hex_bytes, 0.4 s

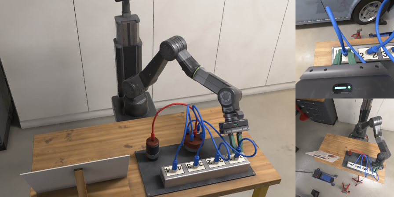R 372 931 908, 15 76 -63, -97 0 -24, 18. Base. Camera 1043, 0 59 80, 100 0 0

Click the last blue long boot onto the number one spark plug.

7A5802863800800800FFF800800800
